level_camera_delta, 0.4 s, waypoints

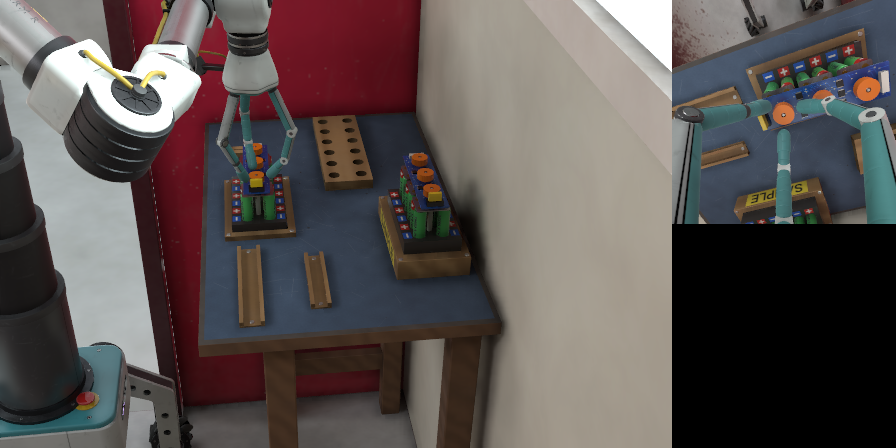R -131 700 1235, 0 100 0, 67 0 74, 33, tips 0 -23 200, 19 11 199, -20 11 199. Camera 804, 0 55 84, 100 1 0

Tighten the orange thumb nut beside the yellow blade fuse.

R500504500500497500499t500500500i501500500m501500500
